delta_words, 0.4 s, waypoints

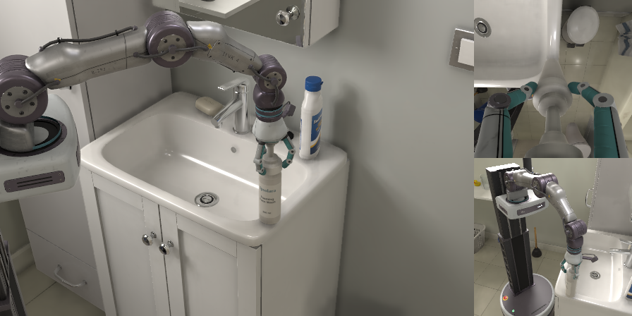R 62 858 1224, 3 100 1, 43 -1 -91, 48, tips 0 -31 123, 26 15 123, -27 16 123. Camera 1920, -1 57 82, 100 2 0

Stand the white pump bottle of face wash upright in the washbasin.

R left 31 up 30 away 44 cw 1 close 15t500515496i482490494m518490493
